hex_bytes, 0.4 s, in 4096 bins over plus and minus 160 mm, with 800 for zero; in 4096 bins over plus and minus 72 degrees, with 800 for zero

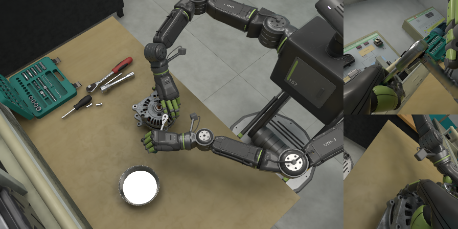R -14 1126 667, -5 100 1, 45 3 -89, 96, tips -22 -25 106, 25 86 128, 5 119 122, -13 128 108, -39 125 83. L -107 1107 469, -72 69 -8, 69 72 -6, 0, tips 23 -67 106, 22 -46 62, 5 -40 64, -10 -37 60, -21 -37 59. Camera 1968, -1 88 47, 100 1 0

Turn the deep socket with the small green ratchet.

8008018008007FE8150008008008008008008008008008008008008008008008007EF8028097FC7EF7F5FFF8008008008008008008118068097FA7F381C7FF805802
